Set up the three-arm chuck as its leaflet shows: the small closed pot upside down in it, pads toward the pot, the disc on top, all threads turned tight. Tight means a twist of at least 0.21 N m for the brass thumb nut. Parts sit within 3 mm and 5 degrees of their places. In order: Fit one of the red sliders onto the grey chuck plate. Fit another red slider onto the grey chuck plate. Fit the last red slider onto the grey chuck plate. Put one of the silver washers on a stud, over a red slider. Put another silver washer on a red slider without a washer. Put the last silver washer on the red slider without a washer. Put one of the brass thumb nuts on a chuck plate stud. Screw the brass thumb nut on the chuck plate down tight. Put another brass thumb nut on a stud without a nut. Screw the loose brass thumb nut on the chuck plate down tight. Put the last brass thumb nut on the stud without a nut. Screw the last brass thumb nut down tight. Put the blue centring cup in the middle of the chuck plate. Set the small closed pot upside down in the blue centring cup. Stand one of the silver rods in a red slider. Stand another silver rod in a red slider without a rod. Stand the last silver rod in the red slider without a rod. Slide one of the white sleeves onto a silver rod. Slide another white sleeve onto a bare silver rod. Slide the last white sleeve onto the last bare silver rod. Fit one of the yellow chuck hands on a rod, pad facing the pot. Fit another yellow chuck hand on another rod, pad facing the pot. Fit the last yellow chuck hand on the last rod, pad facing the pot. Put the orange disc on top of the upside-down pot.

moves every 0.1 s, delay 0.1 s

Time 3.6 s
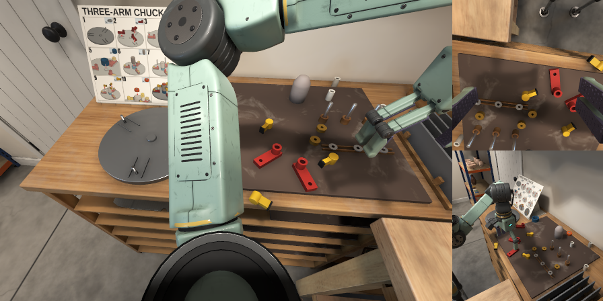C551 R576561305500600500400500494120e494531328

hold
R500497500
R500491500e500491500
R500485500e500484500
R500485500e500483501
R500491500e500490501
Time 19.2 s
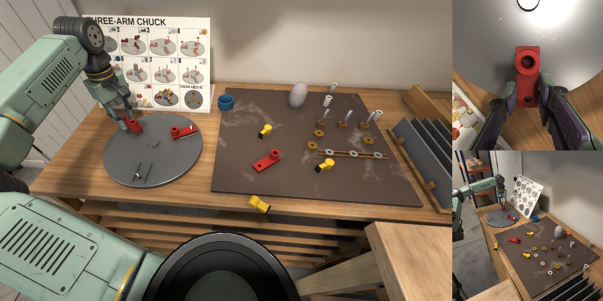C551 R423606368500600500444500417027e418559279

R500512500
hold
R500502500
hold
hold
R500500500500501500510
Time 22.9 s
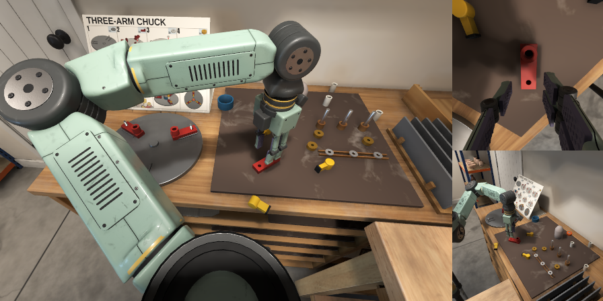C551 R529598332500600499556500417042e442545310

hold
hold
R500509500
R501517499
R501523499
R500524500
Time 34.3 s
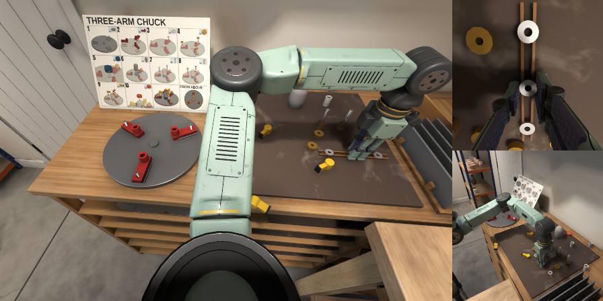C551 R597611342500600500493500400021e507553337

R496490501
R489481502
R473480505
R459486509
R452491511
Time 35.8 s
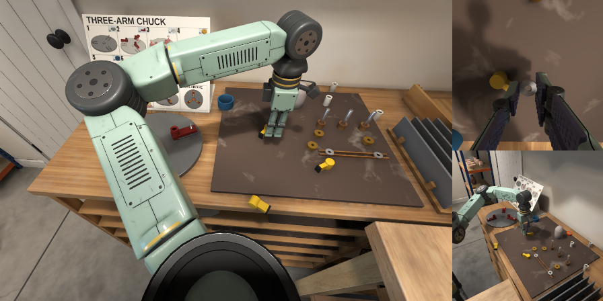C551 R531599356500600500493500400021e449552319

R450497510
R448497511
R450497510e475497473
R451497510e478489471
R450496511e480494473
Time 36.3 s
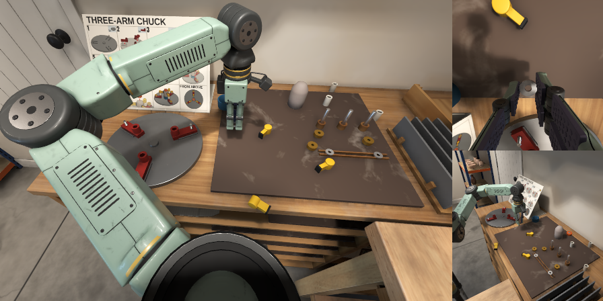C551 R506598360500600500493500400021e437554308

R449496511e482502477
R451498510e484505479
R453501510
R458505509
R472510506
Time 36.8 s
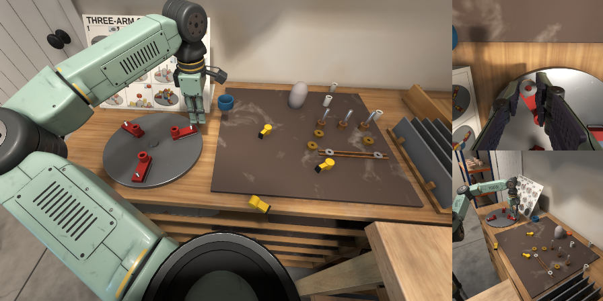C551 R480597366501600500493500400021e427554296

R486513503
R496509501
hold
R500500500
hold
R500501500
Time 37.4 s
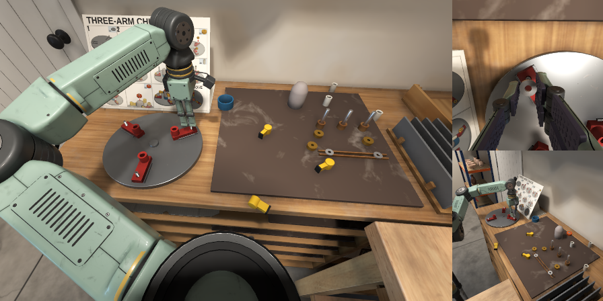C551 R474601367500600500493500400021e425557293

R501504500
R501508499
R500509500
R500509500
R500511499
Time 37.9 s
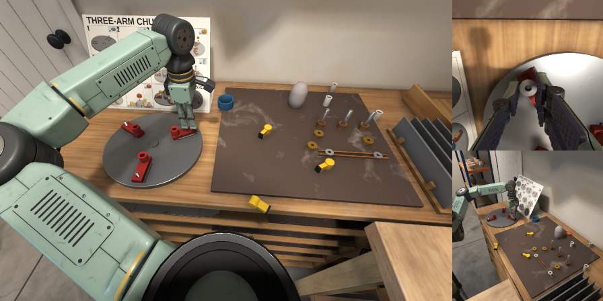C551 R474605367500600500493500400021e425558293

R500512499
R500507500
hold
hold
R500500500500500500511
hold
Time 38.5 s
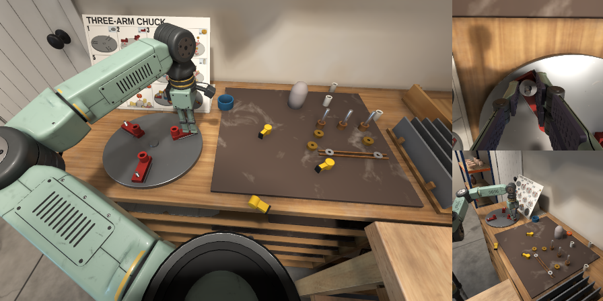C551 R474608366500600500493500400021e424560293

hold
hold
hold
hold
R501489500
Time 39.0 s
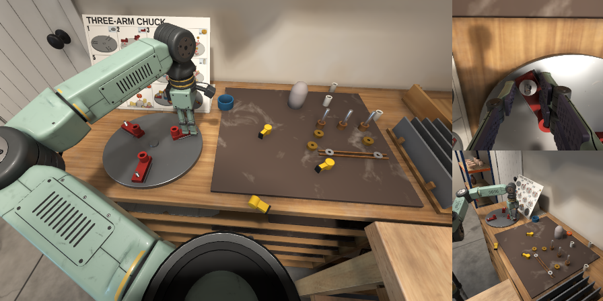C551 R474608366500600500493500400032e424560293

R504477500500500500504
R516471497
R530474494
R541484493
R548495491
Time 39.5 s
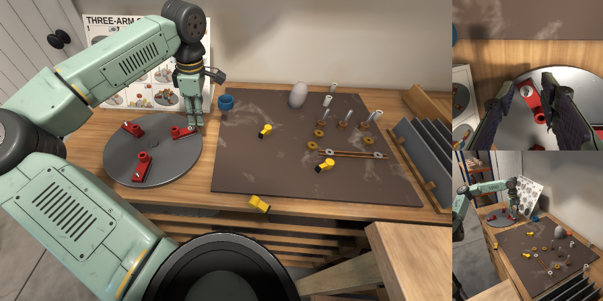C551 R483596365500600500493500400036e427554295

R550500491
R552501491
R551502490
R551501490
R550501491
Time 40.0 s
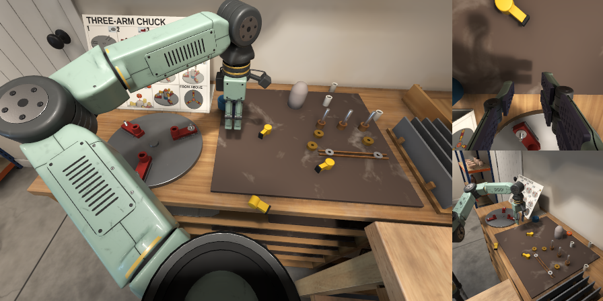C551 R514597360499600500493500400036e440549310

R550501491
R551501491
R551501491
R549501491
R551501490
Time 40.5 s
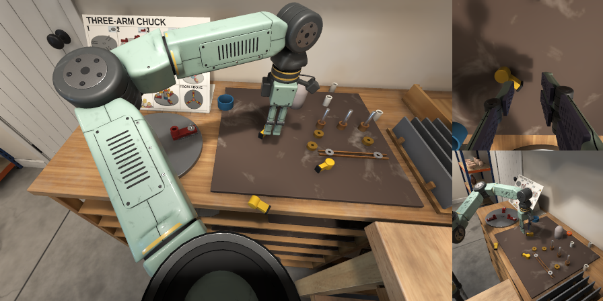C551 R538597355499600500493500400036e454546320

R551501491
R550501491
R550501491
R551501490
R551501490
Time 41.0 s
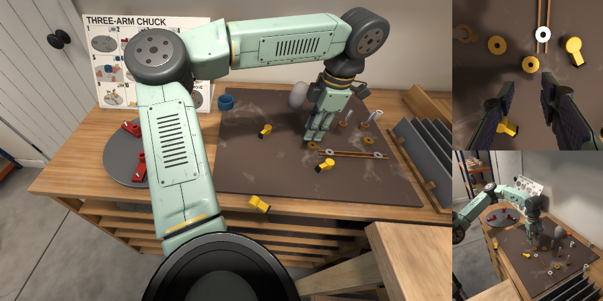C551 R566598350499600500493500400036e476543330

R551501490
R551501491
R550501491
R551501491
R551502491
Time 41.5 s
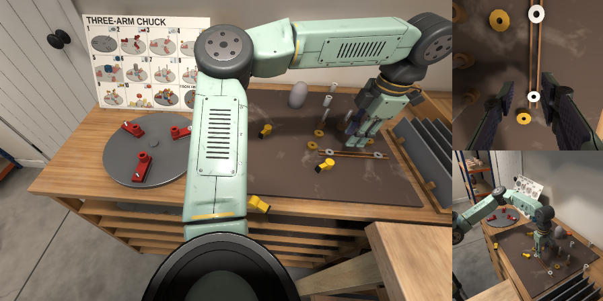C551 R594598345499600500493499400036e502543334

R547505491
R541509492
R527512496
R513514499
R504509500
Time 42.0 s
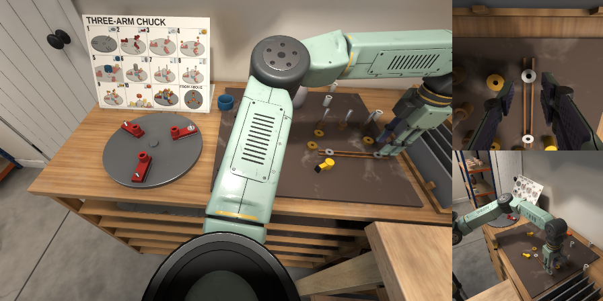C551 R614603342499600500493500400036e525546333

R501503500
hold
hold
R499508499
R499515498
R499516499
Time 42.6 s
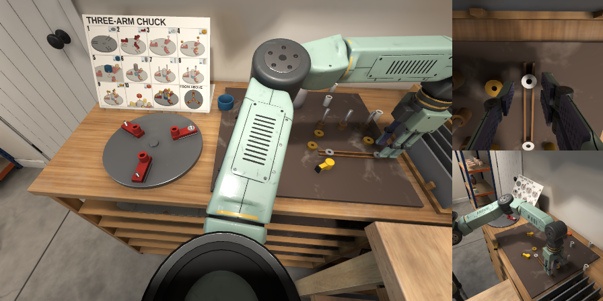C551 R615605341500600500493500400036e525548333

R500512500
R500507500
hold
hold
R500499500500500499477
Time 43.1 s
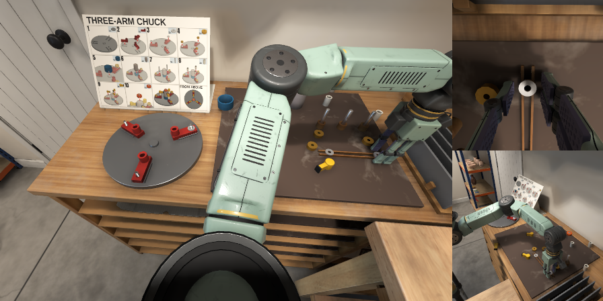C551 R615611341500600500493500400036e525550334

hold
hold
R500500500
hold
hold
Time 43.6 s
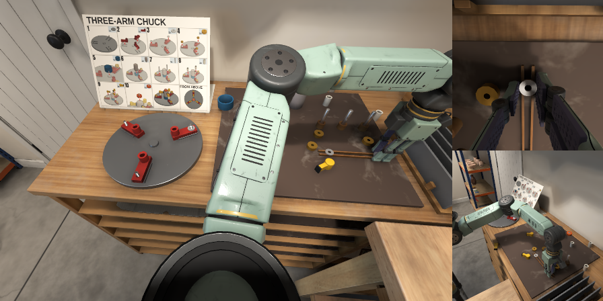C551 R615611341500600500493500400022e524550334

hold
hold
hold
hold
R497489501
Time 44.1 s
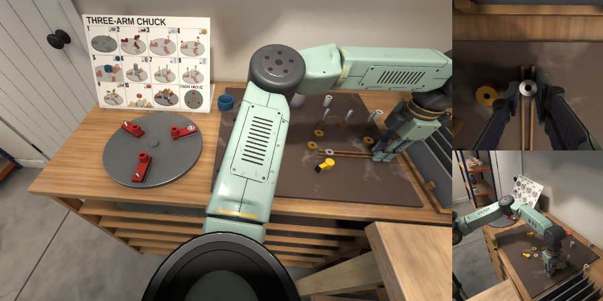C551 R615611341500600500493500400021e524550334

R491479502
R476477504
R461483506
R451489508
R448495508
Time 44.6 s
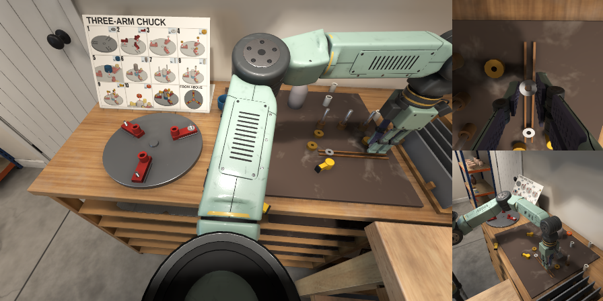C551 R605602343501600501493501400021e514545334

R447498508
R446499508
R446499509
R448499508
R447499508
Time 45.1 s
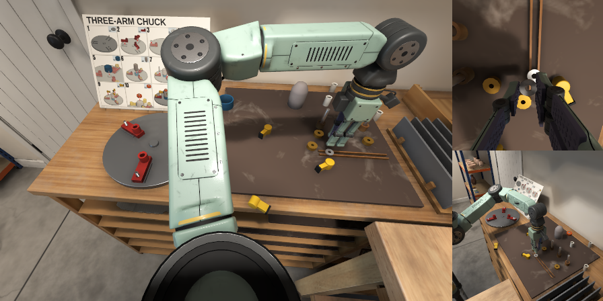C551 R577600347501600501493501400021e487543333

R446499509
R447499509
R449499508
R448498508
R447498508
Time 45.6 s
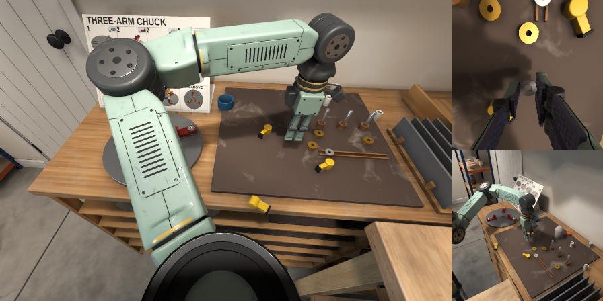C551 R548600351501600500493500400021e461545324

R447499509
R448499509
R448498508
R447498508500500501500
R448499508
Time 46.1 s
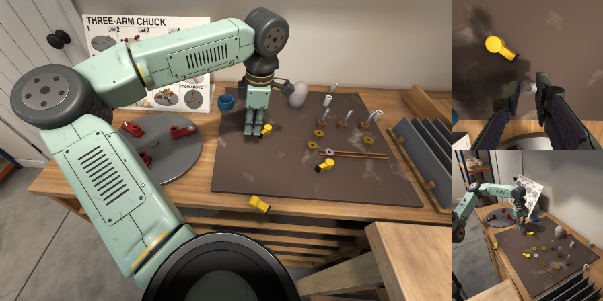C551 R519599355501600500493500400021e441549310

R448499509
R448498509500500501500
R448498508
R448499508
R448499508
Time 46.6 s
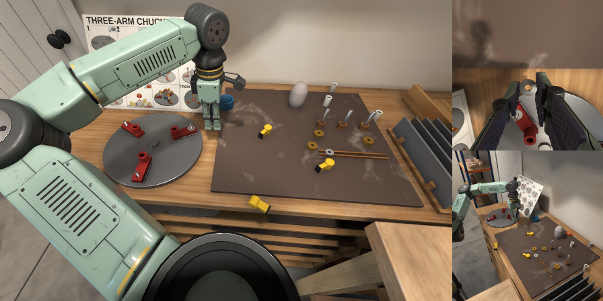C551 R488598360501600500492500400021e426554294

R447499508e489498478
R448498508e492489477
R448497509e494493482
R447498509e494501486
R448499508
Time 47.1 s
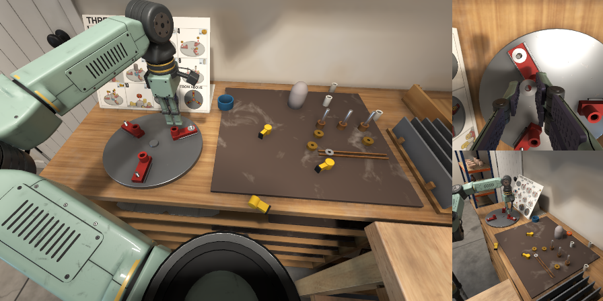C551 R462597364500600500493500400021e422552285

R448499508
R449499508
R449499508
R450502508
R458506507
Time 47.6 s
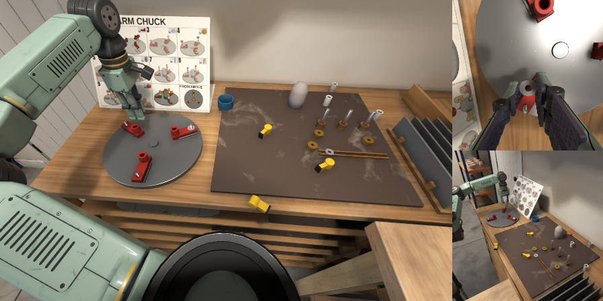C551 R433596368501600500493500400021e420554281

R471511505
R486514503
R495510502
hold
hold
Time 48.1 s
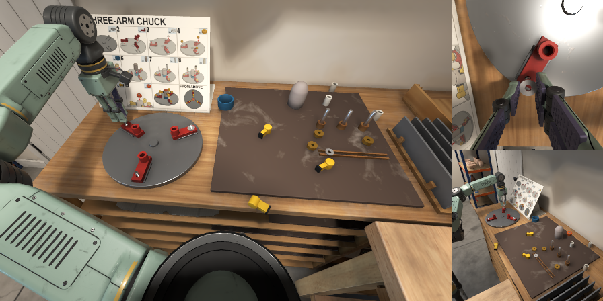C551 R419601370500600500493500400021e420557282

hold
hold
R501504500
R502508500
R501510500
R500510500
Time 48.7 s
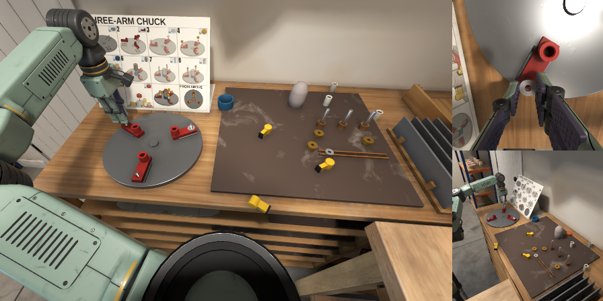C551 R420603370500600500493500400021e419558281

R500511500
R500511500
R500507500
hold
hold
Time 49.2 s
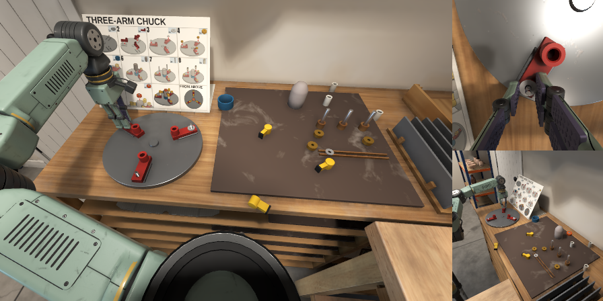C551 R420608370500600500493500400021e419561281

R500500500500500500511
hold
hold
hold
hold
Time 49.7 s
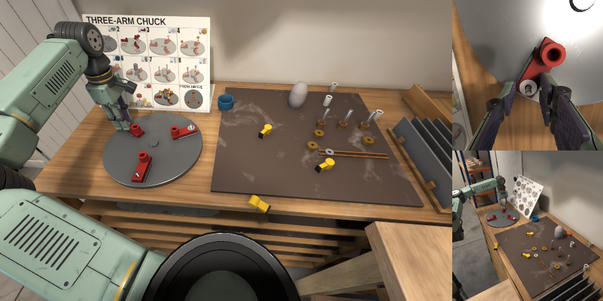C551 R420608370500600500493500400032e419561281

hold
R501488500
R505476499500500500497
R519471496
R533475494
R544485493
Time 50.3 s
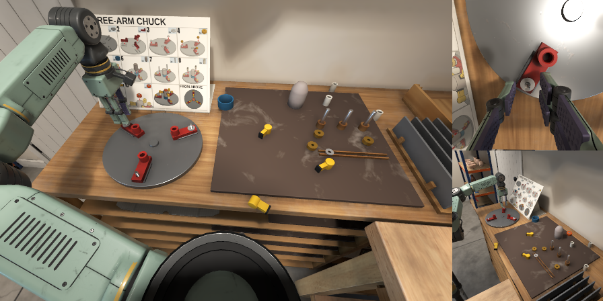C551 R424600370500600500493500400032e420556281

R551495491
R553501491
R554501491
R554501491
R552501491
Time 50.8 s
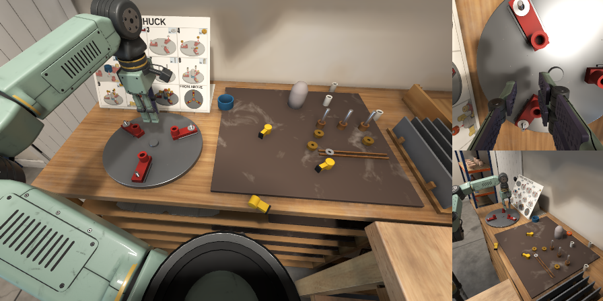C551 R450596365499600500493500400029e421552282

R553501491
R553501491
R554501491
R553501491
R553501491
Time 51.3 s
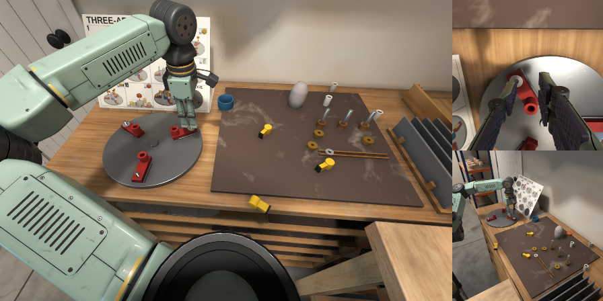C551 R479596360499600500493500400029e425549289

R552501491
R554501491
R552501491
R553501491
R554501491
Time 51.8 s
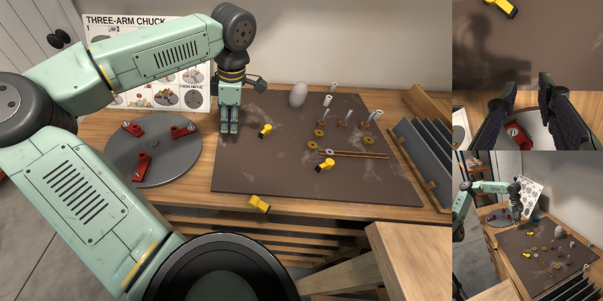C551 R508597356499600500493500400029e436545303

R553501491e529506533
R552501491e531510533
R553501491
R553501491
R553501491
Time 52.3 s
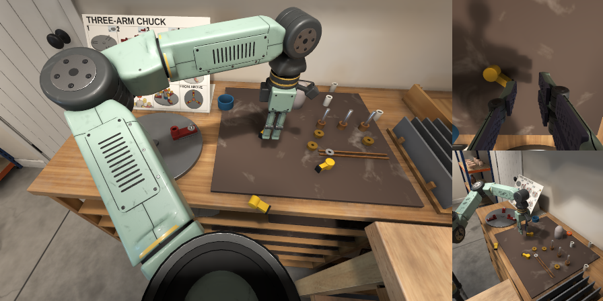C551 R537598351499600500493500400029e453544319

R552501491e542504524
R553500491e544512525
R553502491e546509520
R549505491
R544508492
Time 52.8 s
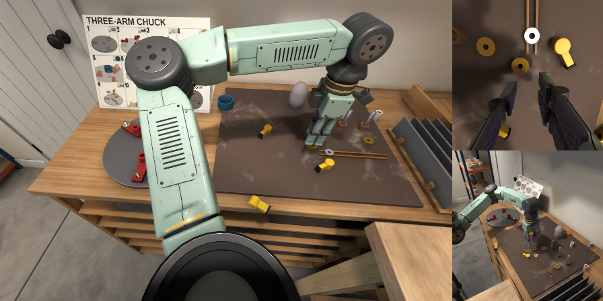C551 R566598346499600500493500400029e478546332

R529512495
R515514498
R504509500
R500503500
hold
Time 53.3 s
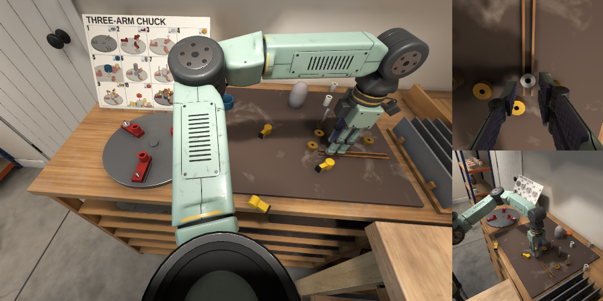C551 R580604344499600500493500400029e491548335

R500500500
R500501500
R500507500
R499513500
R499515500
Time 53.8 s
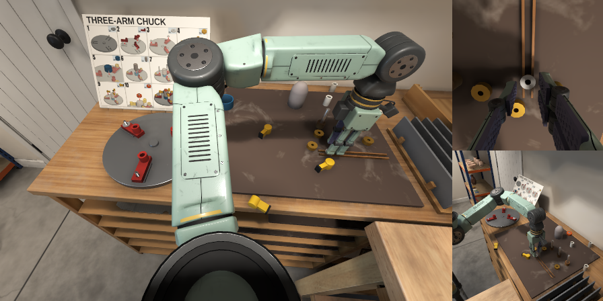C551 R580607344500600500493500400029e490549336

R500514500
R500508500
hold
hold
R500500500500500500484
hold
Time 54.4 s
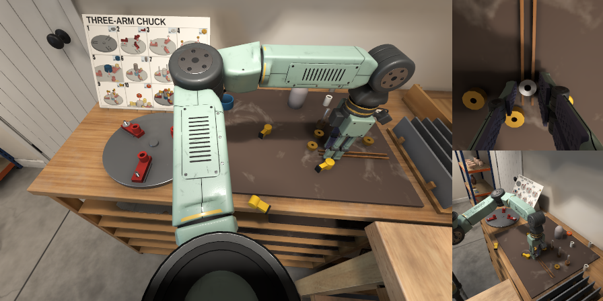C551 R580610344500600500493500400029e490551336

hold
hold
hold
hold
hold
